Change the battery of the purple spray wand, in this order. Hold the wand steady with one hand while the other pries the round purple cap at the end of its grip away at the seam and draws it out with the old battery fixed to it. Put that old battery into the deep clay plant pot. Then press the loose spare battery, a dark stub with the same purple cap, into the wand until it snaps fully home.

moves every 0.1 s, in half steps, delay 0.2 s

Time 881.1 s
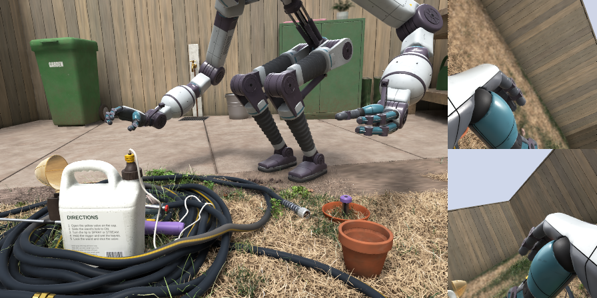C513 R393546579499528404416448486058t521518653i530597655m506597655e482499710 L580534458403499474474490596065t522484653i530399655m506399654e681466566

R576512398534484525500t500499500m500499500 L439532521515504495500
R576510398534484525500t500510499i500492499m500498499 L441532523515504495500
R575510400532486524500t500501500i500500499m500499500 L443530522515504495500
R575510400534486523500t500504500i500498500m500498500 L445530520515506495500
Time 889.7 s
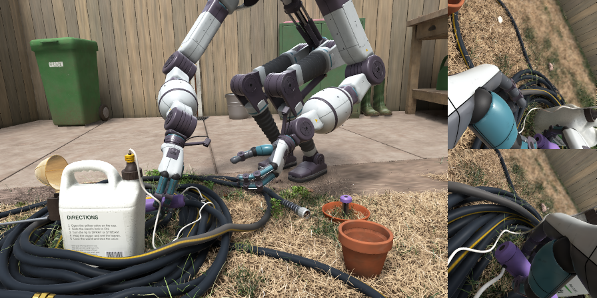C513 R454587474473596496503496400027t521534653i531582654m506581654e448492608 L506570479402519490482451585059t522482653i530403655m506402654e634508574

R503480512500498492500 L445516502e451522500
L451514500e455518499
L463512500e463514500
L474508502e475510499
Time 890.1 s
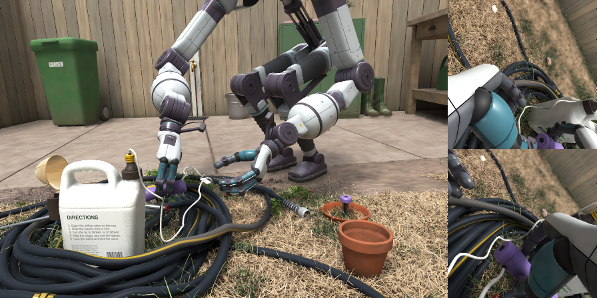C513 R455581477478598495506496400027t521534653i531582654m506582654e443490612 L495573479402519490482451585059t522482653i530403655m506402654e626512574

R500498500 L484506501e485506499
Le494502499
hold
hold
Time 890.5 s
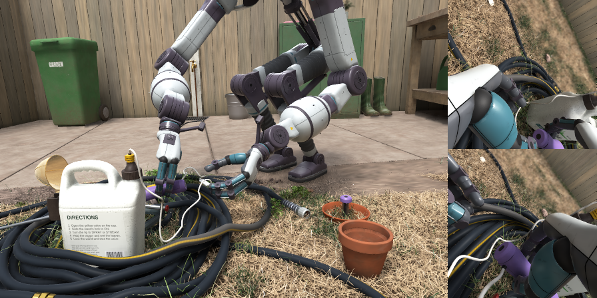C513 R455581477479598495506496400027t521534653i531582654m506582654e443490612 L489575479402519490482451585059t522482653i530403655m506402654e620514574

L496500499500502500500t500498500i500504500m500503500
L488500501t500496500i500505500m500505500
L478502501500502500500t500496500
L470504502t500496500i500504500m500504500
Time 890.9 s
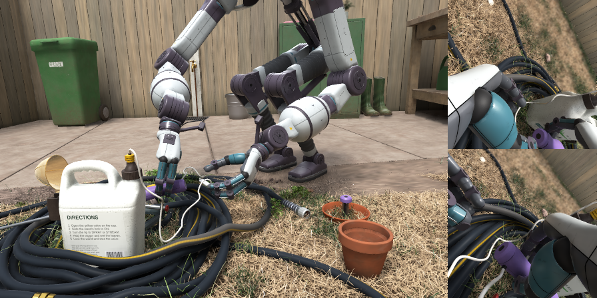C513 R455581477479598495506496400027t521534653i531582654m506582654e443489612 L488575479402519491482451585058t522481653i530404655m506403654e620514573

L462504502500502498500t500496500m500503500
L455506501500504498500i500503500m500501500
L453506500t501486498i500510498m500505499
L455506501t499499500i500499500m500501500
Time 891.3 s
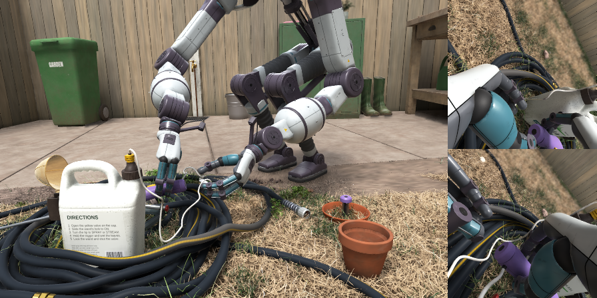C513 R455581477479598495506496400027t521534653i531582654m506582654e443490612 L482576480402520492483451586047t522476653i530409655m506409654e616516572

Rt506546480 L460506502i500497500
L467504501t499506501
L475504499
L480504500
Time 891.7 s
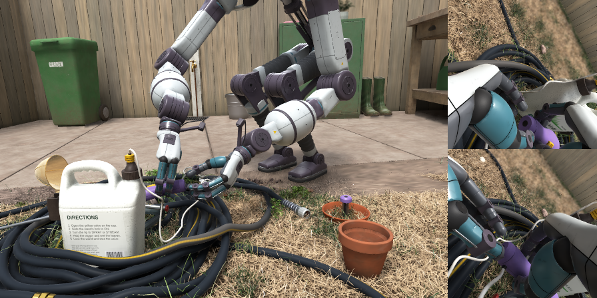C513 R455581477479598495506496400027t521534653i531582654m506582654e443490612 L473577480402520493484452586041t522472653i530411654m506411654e608518571

L485502499
L492502500
hold
L498500500
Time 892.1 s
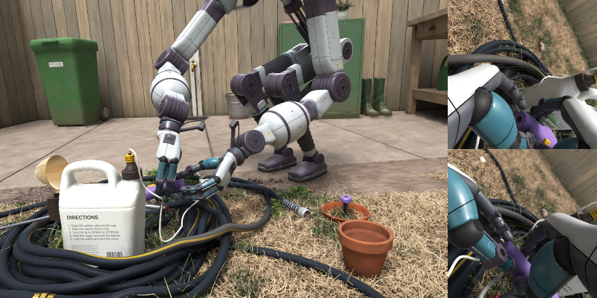C513 R455581477479598495506496400027t521534653i531582654m506582654e443489612 L468578480402520493484452586044t521474653i530410654m506410654e603519571

Lt500497500i500501500m500501500
L500500500t500494500i500505500m500504500
Lt500494500
Lt500495500i500505500m500504500
Rt507546479 Lt500496500i500499500m500499500
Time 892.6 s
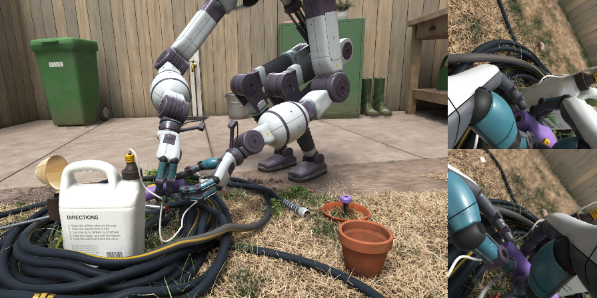C513 R455581477479598495506496400027t521534653i531582654m506582654e443489612 L467578480402520493484452586040t521472653i530411654m506411654e603519571

Lt500496500i500499500
Lt500496500
Lt500496500
Lt500501500
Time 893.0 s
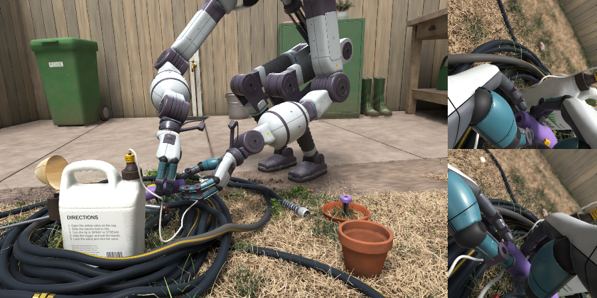C513 R455581477479598495506496400027t521534653i531582654m506582654e443489612 L468578480402520493484452586033t521465653i530413655m506412654e603519571

Lt501484495i500512497m500506498
Lt503473490i500519495m500510497
Lt502476492i500516496
Lt503473490i499519495m500509497
Lt503469488i499521494m501511497
Lt504468487i499522493
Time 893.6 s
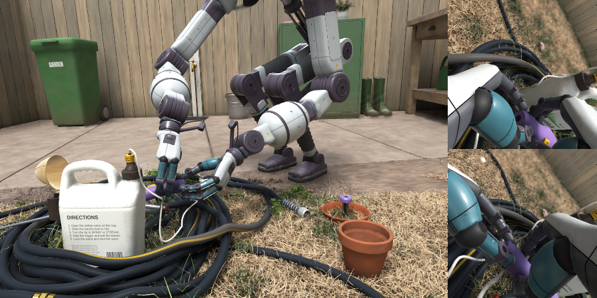C513 R455581477479598495506496400027t521534653i531582654m506582654e443489612 L467578480402520493484452586027t522461652i531415654m506413654e603519571

Lt504466486i499523492m501513496
hold
Lt504464485i499524492
Li499525492m501514496
L502500500t505463484m501514495
L506498501t505462483i498525491
L512498499t505461483i498526491m501515495
L520496500t506458481i498528490
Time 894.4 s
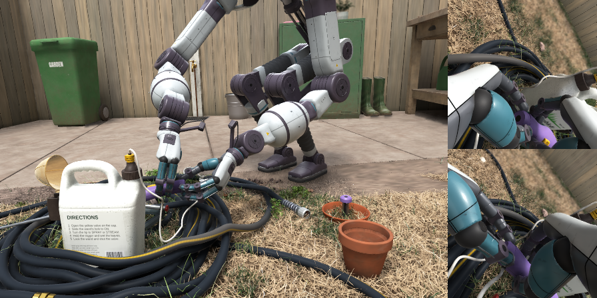C513 R455581477479598495506496400027t522534653i531582654m506581654e443489612 L468578480402520493484452586025t522461652i531417654m506414654e603519571

L527496500t506455479i498530489m501517494
L531494502
L535494501i498530488
L539494500m501518493
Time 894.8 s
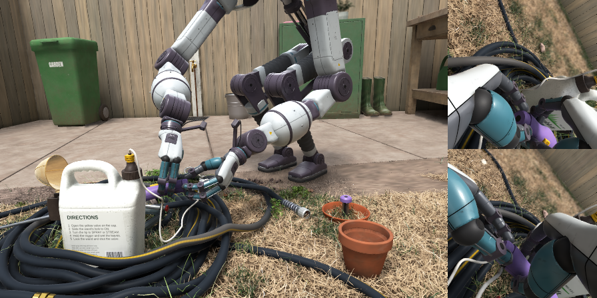C513 R457581477480598495507496400027t523534653i531582654m506581654e443490612 L470578480402520493484452586025t521460653i531417654m506413655e605519571

L541494501
L547492502
L553490501
L554490503
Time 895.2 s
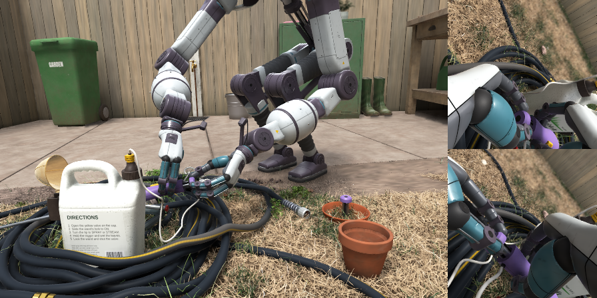C513 R457581477480598495507496400027t523534653i531582654m506581653e443490612 L476576480402520493484452586025t521460653i531417654m506413654e610517571

L543490501500502500500
L533494499
L520494500
hold
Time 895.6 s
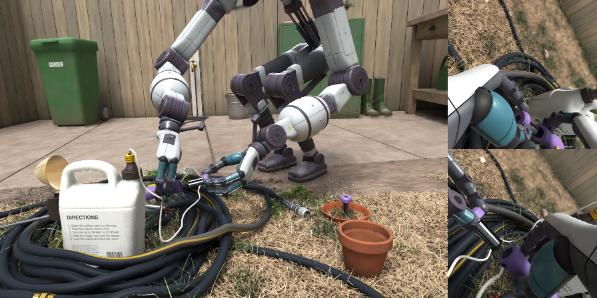C513 R455581477479598495506496400027t523534653i531582654m506581654e443489612 L487575480402521494484452586025t521460653i531417654m506413654e622514571

hold
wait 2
L502500500
L508496500500500498500
L516492501499500496500
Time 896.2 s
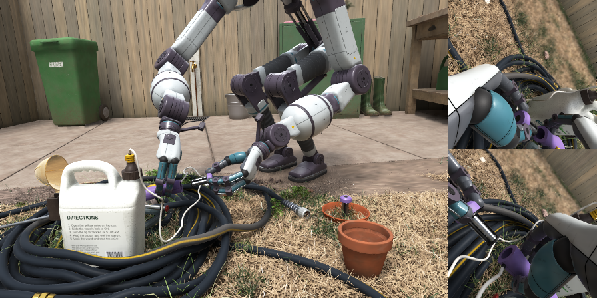C513 R455581477479598495506496400027t523534653i531582654m506581654e443489612 L488574481402520494484452586025t521460653i531417654m506413654e623513571

L530486498498502492500
L545482490497504488500e558476467
L565476478497506478500e582462442
L581472466495508468500t507456478e597448418
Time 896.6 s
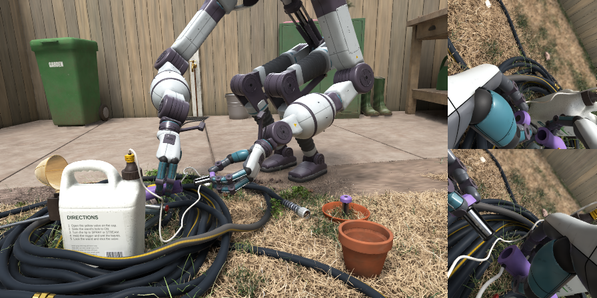C513 R455581477479598495506496400027t523534653i531582654m506581654e443489612 L492573481403523494483453586025t521460653i531417654m506413654e627512570

L590474454494510460500e600434395
L595478445493510457500e593424378
L596478434492512453500e582414366
L599480430491514449500e571404362
